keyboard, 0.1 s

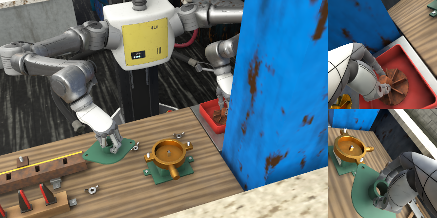R -188 757 699, 0 100 0, 80 0 -60, 35, tips 14 24 134, 26 75 135, 7 75 135, -11 47 60. L 227 868 975, 0 100 0, -44 0 90, 8, tips 16 -33 134, 17 -66 135, 7 -49 68, -12 -46 60. Base. Camera 913, -1 66 75, 100 2 0

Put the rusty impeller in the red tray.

R> x14 L> a1 x8 thumb -2 14 9 index -4 -15 10
